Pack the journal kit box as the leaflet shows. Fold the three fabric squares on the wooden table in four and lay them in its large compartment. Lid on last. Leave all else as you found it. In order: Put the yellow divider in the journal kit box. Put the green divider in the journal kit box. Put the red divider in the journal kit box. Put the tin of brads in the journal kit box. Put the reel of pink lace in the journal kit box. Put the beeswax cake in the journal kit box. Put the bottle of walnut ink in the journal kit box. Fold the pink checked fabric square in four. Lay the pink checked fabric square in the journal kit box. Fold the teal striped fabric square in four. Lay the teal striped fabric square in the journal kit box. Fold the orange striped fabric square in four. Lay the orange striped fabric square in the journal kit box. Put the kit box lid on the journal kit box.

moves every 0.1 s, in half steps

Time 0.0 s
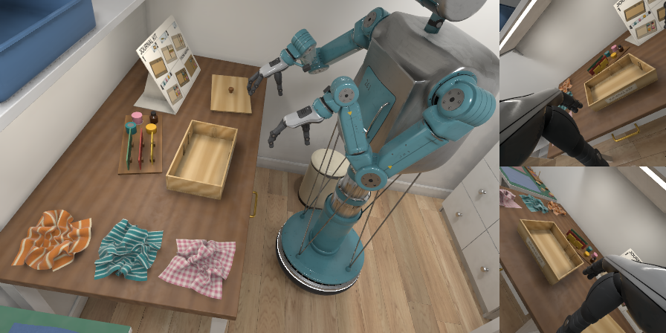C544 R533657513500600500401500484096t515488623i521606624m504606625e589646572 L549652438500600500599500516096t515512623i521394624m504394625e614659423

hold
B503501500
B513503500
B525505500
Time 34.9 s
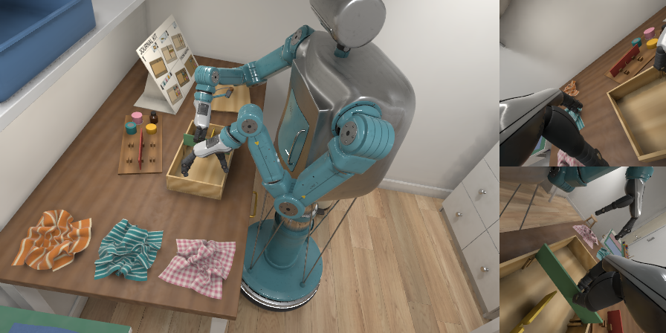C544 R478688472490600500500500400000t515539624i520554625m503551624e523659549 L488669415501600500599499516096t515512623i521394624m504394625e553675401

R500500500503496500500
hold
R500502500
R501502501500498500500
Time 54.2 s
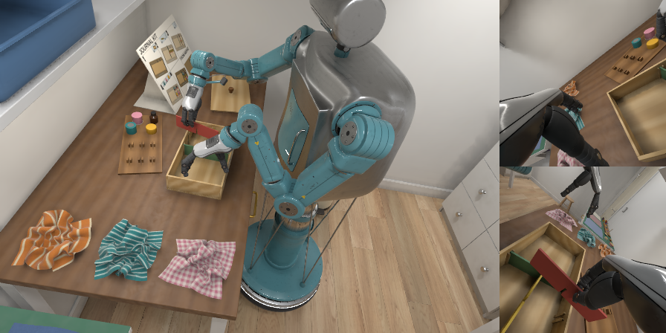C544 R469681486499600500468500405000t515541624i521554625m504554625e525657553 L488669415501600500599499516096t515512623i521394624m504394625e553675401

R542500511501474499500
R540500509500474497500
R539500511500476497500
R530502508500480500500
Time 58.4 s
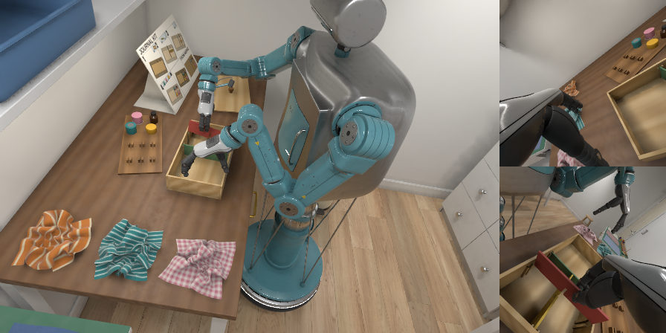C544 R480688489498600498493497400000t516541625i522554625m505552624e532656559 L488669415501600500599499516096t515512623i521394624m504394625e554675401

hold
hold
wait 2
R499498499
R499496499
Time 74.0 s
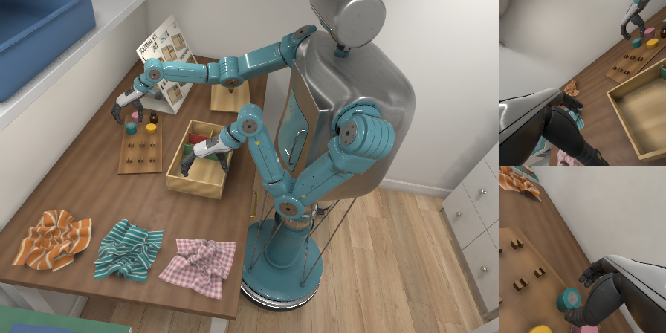C544 R407696498500600500406500465054t515513624i521581625m504581626e499647525 L488669415501600500599499516096t515512623i521394624m504394625e553675401

R500502500
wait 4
R500502500
R500504500
R500508500
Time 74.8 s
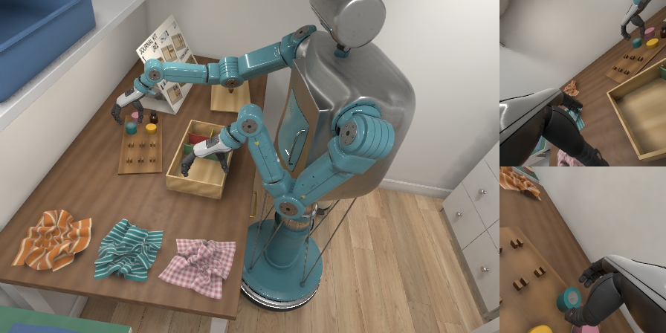C544 R407697498500600500406500465054t515513624i521581625m504581626e499648525 L488669415501600500599499516096t515512623i521394624m504394625e553675401

R500510500
R500512500
R500512500500502500500
R500512500
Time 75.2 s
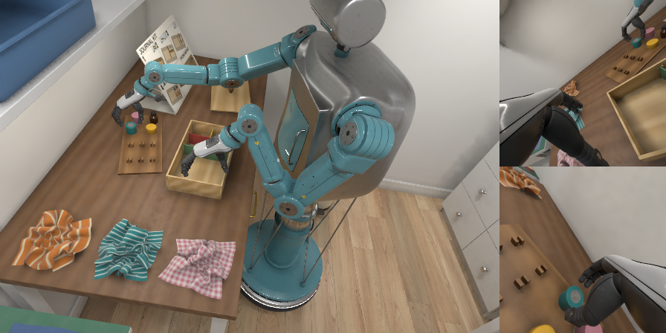C544 R407699498500600500406500466054t515513624i521581625m504581626e499648524 L488669415501600500599499516096t515512623i521394624m504394625e553675401

R499510499
R499510499
R500510500
R500510500
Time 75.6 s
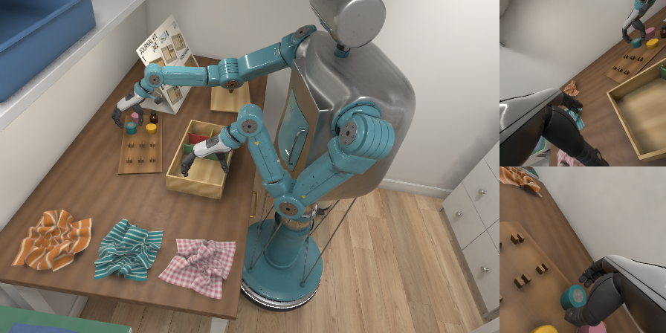C544 R407701498500600500406500466054t515513624i521581625m504581626e499648523 L488669415501600500599499516096t515512623i521394624m504394625e553675401

R501508499
hold
R500502500
hold
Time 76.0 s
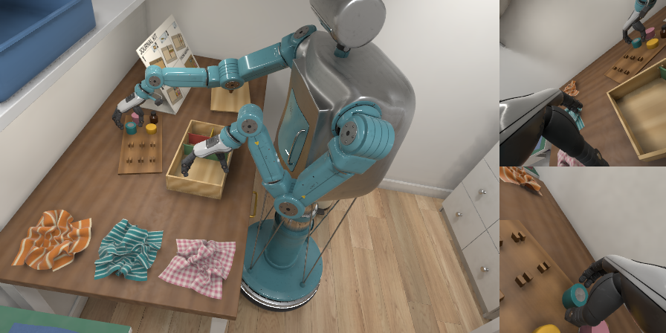C544 R407702498500600500406500466054t515513624i521581625m504581626e499648523 L488669415501600500599499516096t515512623i521394624m504394625e553675401

hold
Rt500502500i500499500m500499500
Rt500508500i500494500m500493500
Rt500512500i500488500m500488500
Rt500502500i500499500m500499500
Rt501505499i500497500m500499499
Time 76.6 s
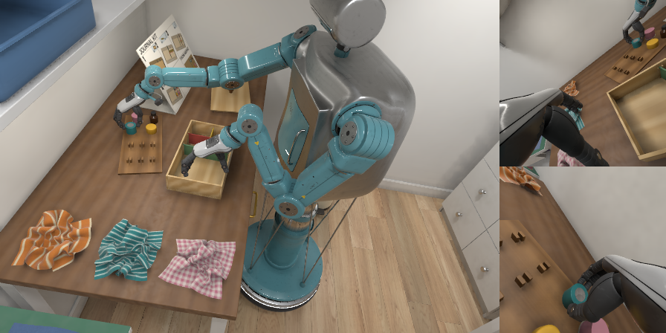C544 R407702498500600500406500466038t515521625i521573625m504573626e499648523 L488669415501600500599499516096t515512623i521394624m504394625e553675401

Rt501509498i500496499m500498499
Rt501511498i500492499m500495499
hold
hold
Rt500509499
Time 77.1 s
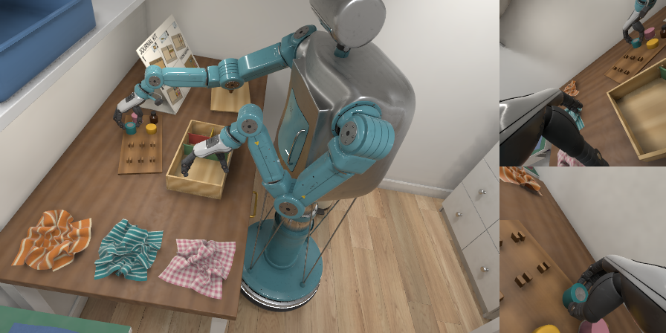C544 R407702498500600500406500466035t515523624i521573625m504573625e499648523 L488669415501600500599499516096t515512623i521394624m504394625e553675401

Ri499494499
Rm500497499
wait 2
R500494500
R500486500
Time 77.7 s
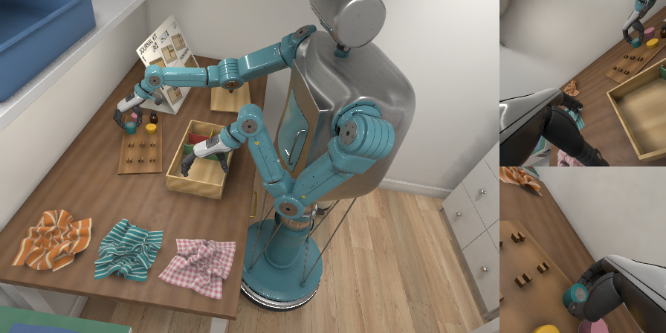C544 R407702498500600500406500466035t515523624i521573625m504573625e499648523 L488669415502600500599499516096t515512623i521394624m504394625e553675401

R500472500
R500458500
R500442500
R504434498
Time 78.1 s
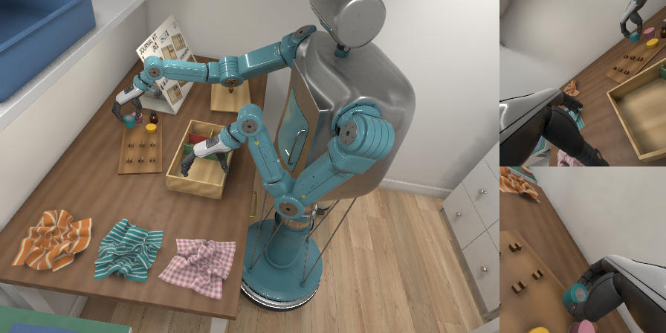C544 R407692498499600500406499466035t515523624i521573625m504573625e499647525 L488669415502600500599499516096t515512623i521394624m504394625e553675401

R518440495
R535454491500498500500
R556476489500496497500
R570490485500494497500
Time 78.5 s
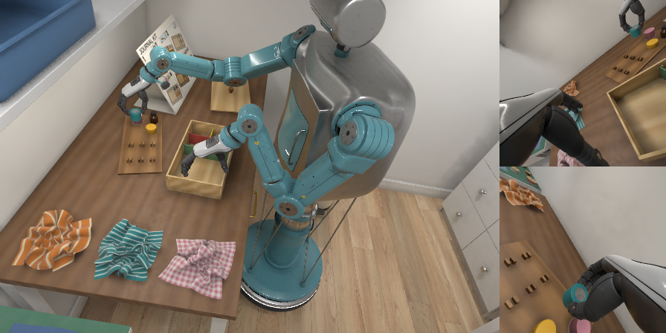C544 R416684495500600500406500465035t515523624i521573625m504573625e502650531 L488669415502600500599499516096t515512623i521394624m504394625e553675401

R577498483
R581500482500496500500
R583502480499494499500
R581502482
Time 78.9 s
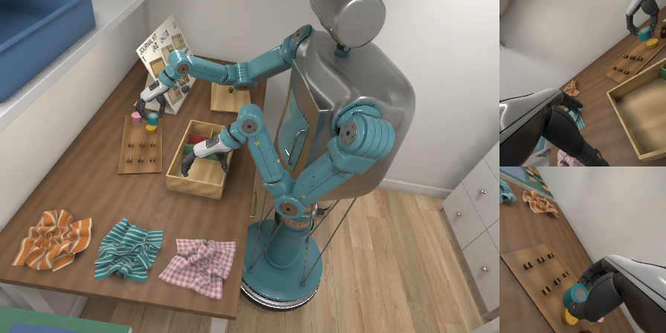C544 R433683491500600500408500461035t515523624i521573625m504573625e512657538 L488669415502600500599498516096t515512623i521394624m504394625e553675401

R580502483500496497500
R580502483501494499500
R580500480499494499500
R580500480499496499500
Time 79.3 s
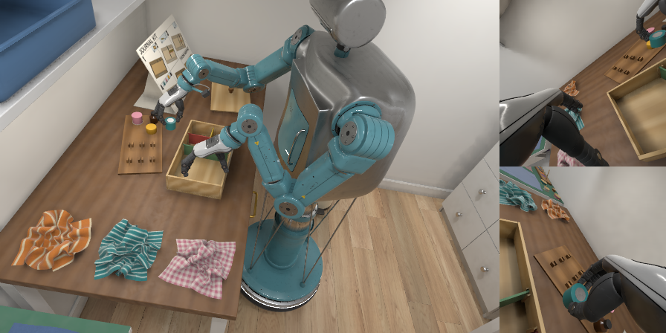C544 R450683488500600500409500458035t515523624i521573625m504573625e521662543 L488669415502600500599499516096t515512623i521394624m504394625e553675401

R581502482499496499500
R581502482500496497500
R578502482501496499500
R574506484501496499500
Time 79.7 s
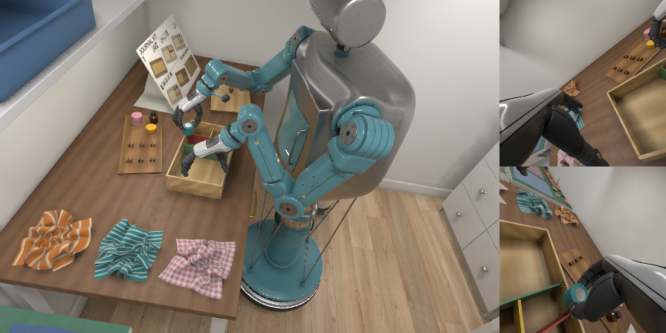C544 R467684484500600500410500456035t515523624i521573625m504573625e530665546 L488669415502600500599499516096t515512623i521394624m504394625e553675401

R559520486500496497500
R539534490499496499500
R518544495
R506544500
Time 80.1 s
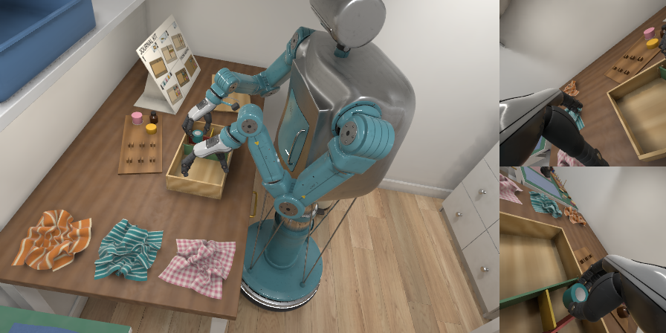C544 R475691482500600500411500454035t515523624i521573625m504573625e537667547 L488669415502600500599499516096t515512623i521394624m504394625e553675401

R501534501
R500520500
R500510500
hold
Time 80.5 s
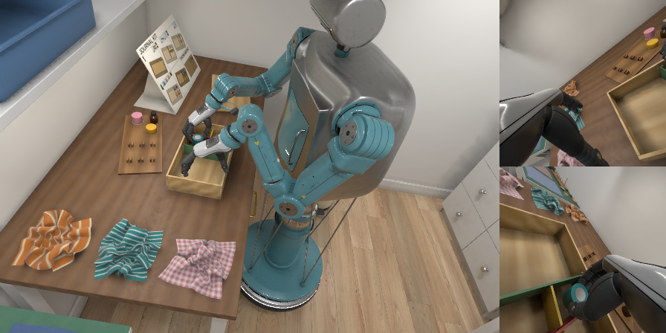C544 R475695482500600500411500454035t515523624i521573625m504573625e540668548 L488669415501600500599499516096t515512623i521394624m504394625e553675401

R500500500
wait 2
R500502500
R500504500
R500508500
R500510500
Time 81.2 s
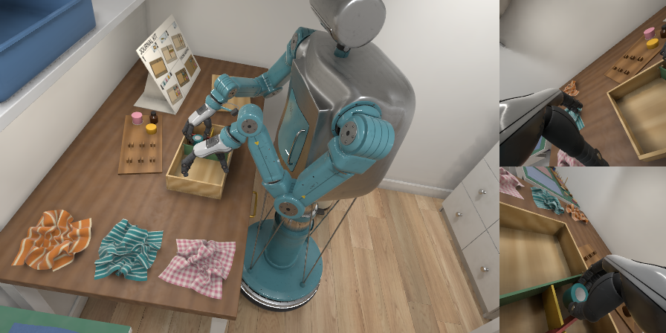C544 R475696482500600500411500454035t515523624i521573625m504573625e540668548 L488669415501600500599499516096t515512623i521394624m504394625e553675401

R500510500
R499510499
R499510499
R500510500
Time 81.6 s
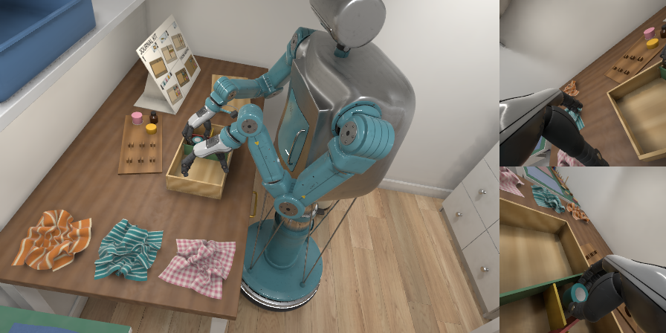C544 R475698482500600500411500454035t515523624i521573625m504573625e541668547 L488669415501600500599499516096t515512623i521394624m504394625e553675401

R500510500
R500512500
R500500500
hold
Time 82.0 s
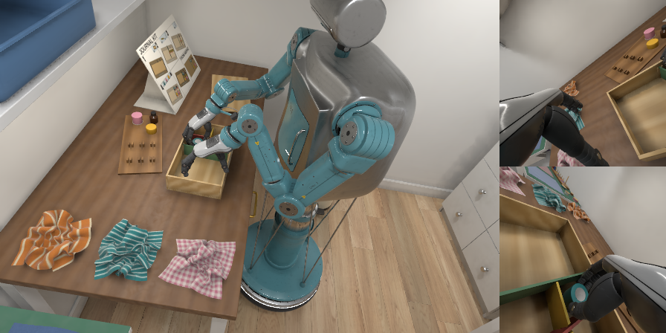C544 R475700482500600500411500454035t515523624i521572625m504572625e542668547 L488669415501600500599499516096t515512623i521394624m504394625e554675401

hold
hold
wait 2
R500500500500500503500
R500500500499500504500
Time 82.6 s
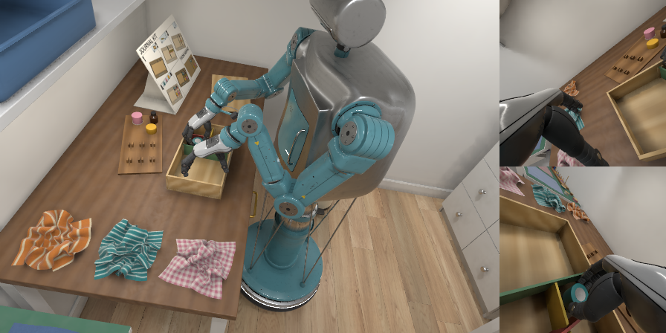C544 R475699482500600500411499454035t515523624i521572625m504572625e542668548 L488669415501600500599499516096t515512623i521394624m504394625e553675401

R500500500497496506500t501510498i500494499m500498500
R500498500496494507500
R503498500495494509500
R503500500493494510500
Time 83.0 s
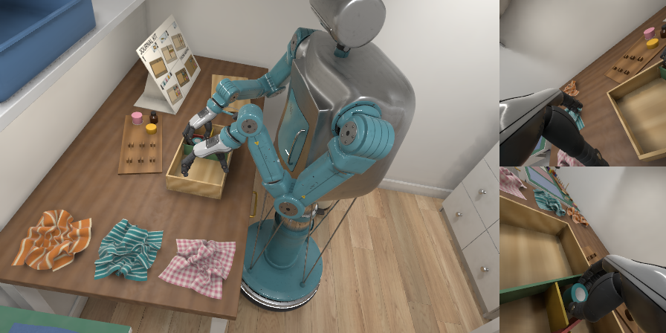C544 R475699482495600497413494451035t515523624i521573625m504573625e544668550 L488669415501600500599499516096t515512623i521394624m504394625e553675401

R501500499495494509500
R501500499496496507500
R500502500497498506500
R500506500
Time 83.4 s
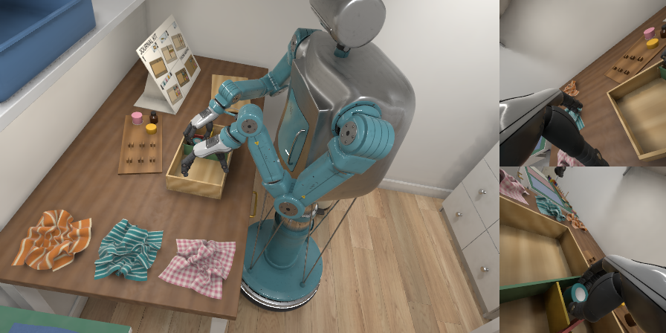C544 R475699481489599494415487449035t515523624i521573625m504573625e547667552 L488669415501600500599499516096t515512623i521394624m504394625e553675401

hold
R500504500
hold
hold
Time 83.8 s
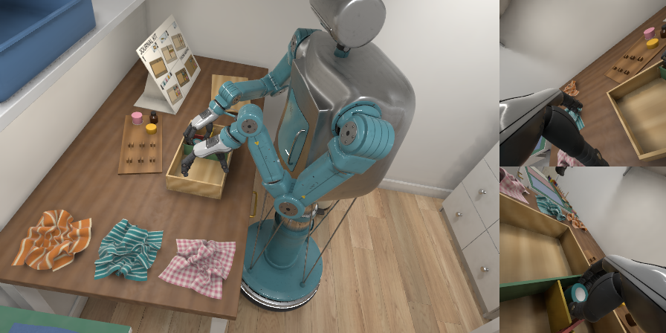C544 R475700482489599494415487449035t515523624i521573625m504573625e547667552 L488669415501600500599499516096t515512623i521394624m504394625e553675401

hold
Rt500505499i500497500m500499500
Rt500501500i500499500m500499500
Rt500499500i500501500m500501500
Rt500498500i500501500m500502500
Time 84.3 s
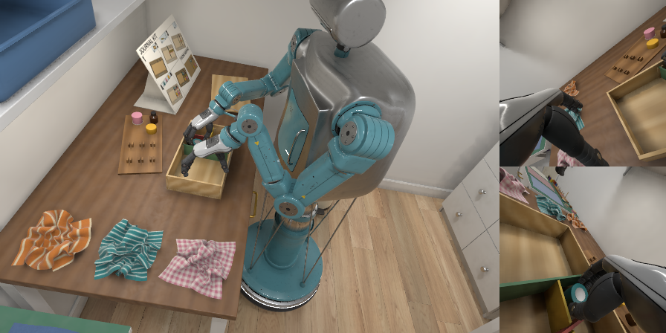C544 R475700482489599494415487449037t515522624i521574626m503573625e547667552 L488669415501600500599499516096t515512623i521394624m504394625e553675401

Rt500498500i500502500m500503500
Rt500498500i500502500
Rt500497500i500501500m500501500
hold
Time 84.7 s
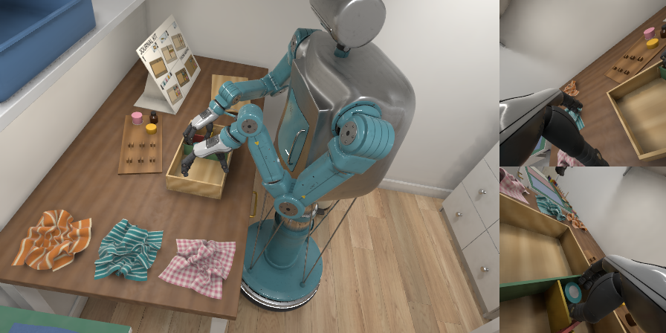C544 R475700482489599494415487449042t515519624i521576626m503576626e547667552 L488669415501600500599499516096t515512623i521394624m504394625e553675401

hold
Rm501500500
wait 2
R500492500
R500484500
R500468500
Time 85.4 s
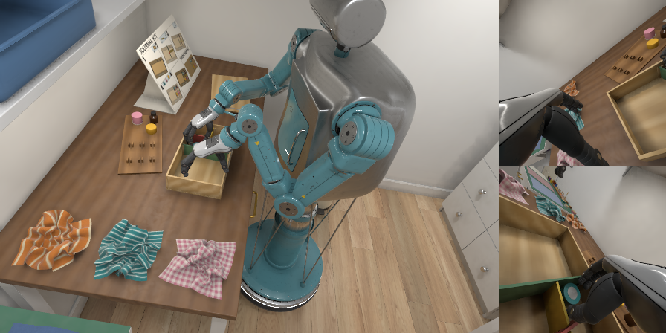C544 R475698481489599494415487449043t515518624i521576626m504576626e547667552 L488669415501600500599499516096t515512623i521394624m504394625e553675401

R499456501t500497500i500502500m500502500
R486450506500504500500t500494500i500505500m500505500
R472454513500510497500
R452470524501518496500
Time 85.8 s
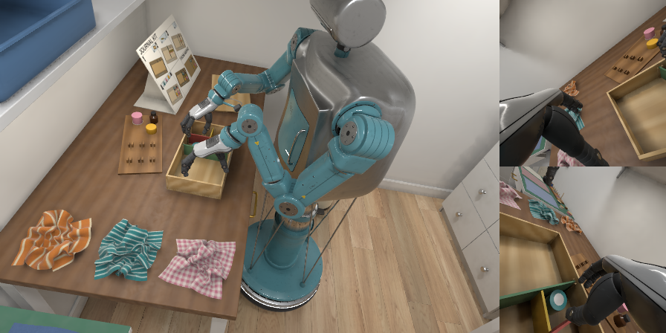C544 R472689483489599494413487452051t515514624i521579626m504580626e542666552 L488669415501600500599499516096t515512623i521394624m504394625e553675401

R432488533501526496500
R421498539501530496500
R421500539501530496500
R418500539501530496500
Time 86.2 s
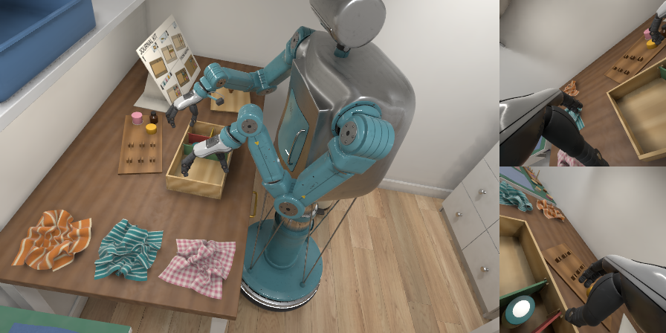C544 R456687491492600497405491470053t515513624i521580626m504581626e533665547 L488669415501600500599499516096t515512623i521394624m504394625e553675401

R418500539501530496500
R421500539501530496500
R421500539501530496500
R420500541501530496500
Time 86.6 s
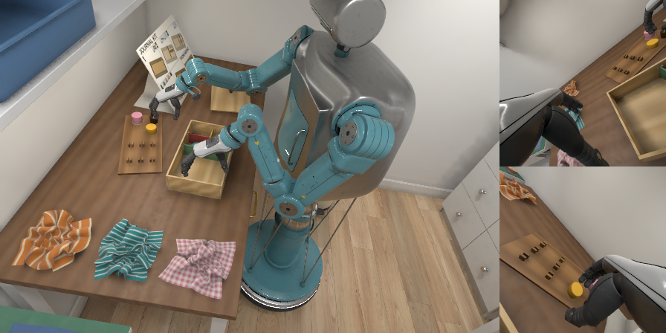C544 R439687500496600498400496492053t515513624i521580626m504581626e523664541 L488669415501600500599499516096t515512623i521394624m504394625e553675401

R418500539501530496500
R418500539501530496500
R421502539503528497500
R425512535501522499500
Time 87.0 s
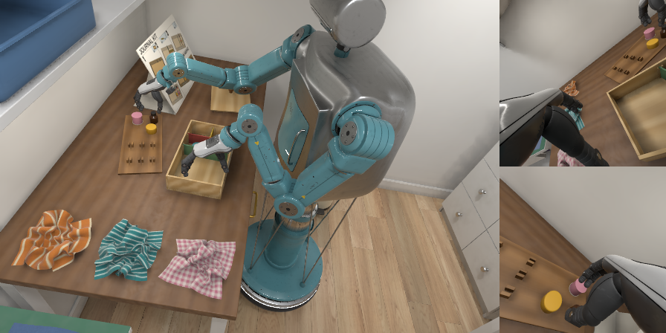C544 R422688508500600500401500514053t515513624i521580626m504581626e511658534 L488669415501600500599499516096t515512623i521394624m504394625e553675401

R433524529500516500500
R446530521501510501500
R460532515
R474526508
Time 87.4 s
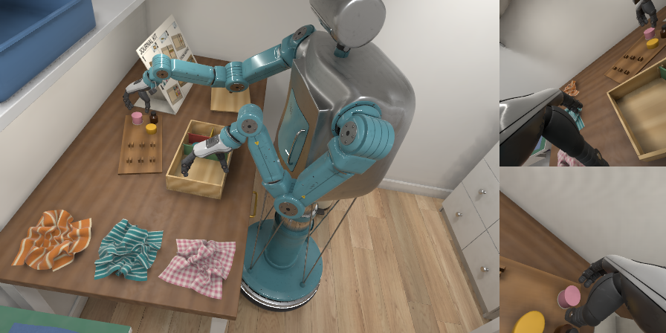C544 R411693513501600500402501522053t515513624i521580626m504581626e504653528 L488669415501600500599499516096t515512623i521394624m504394625e553675401

R485516505
R493506502
hold
R500502500
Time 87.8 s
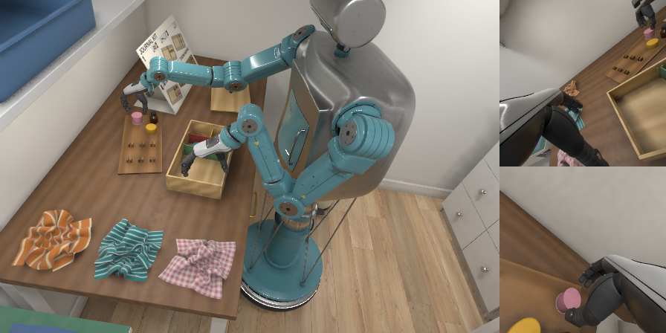C544 R409695514500600500402500522053t515513624i521580626m504581626e503652527 L488669415501600500599499516096t515512623i521394624m504394625e553675401

hold
hold
R500502500
R499506499
R500510500
